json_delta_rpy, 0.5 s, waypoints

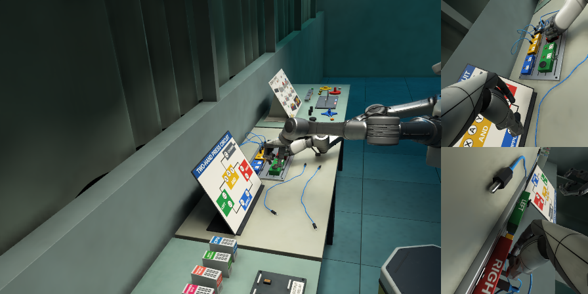R 784 311 55, 95 8 -30, -7 100 3, 0, tips 17 35 122, 20 55 124, 7 49 68, -11 47 61. L 599 621 153, 7 25 -97, -97 24 0, 12, tips 16 -31 122, 18 -71 124, 7 -47 80, -11 -43 71. Base. Camera -299 1810 899, 66 -64 -40, -72 -69 -8

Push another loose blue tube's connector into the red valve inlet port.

{"right": {"position": {"x": 0.0, "y": -0.7, "z": -7.4}, "rotation": {"roll": 0.0, "pitch": 0.4, "yaw": 0.0}, "thumb": {"thumb_x": 0.0, "thumb_y": 3.3, "thumb_z": -0.9}, "index": {"index_x": 0.3, "index_y": -3.9, "index_z": -1.9}, "middle": {"middle_x": -0.1, "middle_y": 0.0, "middle_z": 0.0}, "ring": {"ring_x": 0.0, "ring_y": 0.0, "ring_z": -0.1}}, "left": {"position": {"x": 1.0, "y": -0.3, "z": -0.7}, "rotation": {"roll": 0.0, "pitch": 0.1, "yaw": 0.0}, "thumb": {"thumb_x": 0.3, "thumb_y": 0.2, "thumb_z": 0.0}, "index": {"index_x": -0.4, "index_y": 0.0, "index_z": 0.0}, "middle": {"middle_x": 0.0, "middle_y": -0.1, "middle_z": -0.8}, "ring": {"ring_x": 0.0, "ring_y": 0.0, "ring_z": -0.4}}, "base": {"forward": -0.1, "left": 0.2, "turn_left": 0.0}}
